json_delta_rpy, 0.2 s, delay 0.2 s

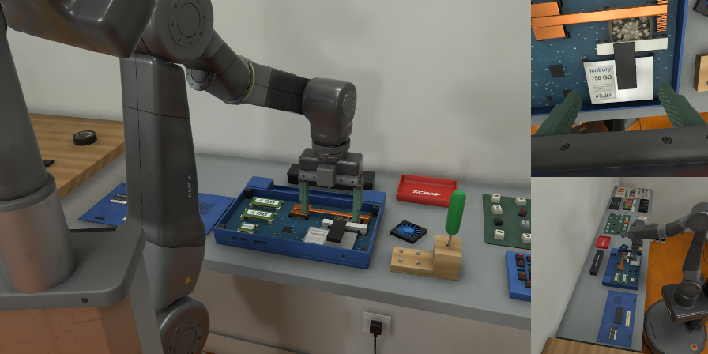R 347 -287 911, 0 0 -100, -34 -94 0, 90. Base. Camera -486 -192 1438, 88 3 -47, 0 -100 -5

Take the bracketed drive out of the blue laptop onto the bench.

{"arm": {"position": {"x": -1.9, "y": 0.5, "z": -13.3}, "grip": 1.00}}
